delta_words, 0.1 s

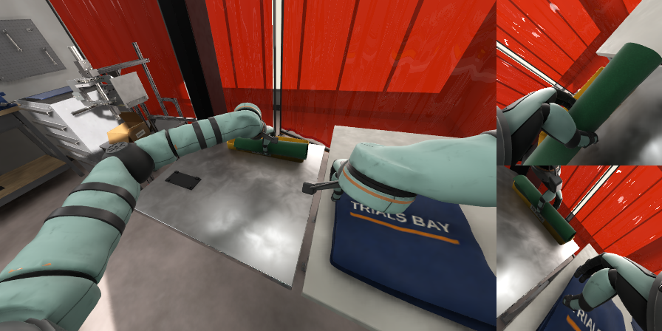R 172 319 264, 4 99 13, 33 -13 94, 35, tips 13 16 104, 18 63 105, 3 63 105. L 39 356 513, 6 99 12, -44 13 -89, 47, tips 14 -10 105, 17 -70 105, 3 -70 106. Base. Camera 438, -7 65 76, 99 11 0

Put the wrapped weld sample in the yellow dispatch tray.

R right 0 close 1t500500500i500501500m500501500 L right 2 up 9 away 38 tipaway 4 tipright 2 close 15t502465490i500524495m501516497 B500500500
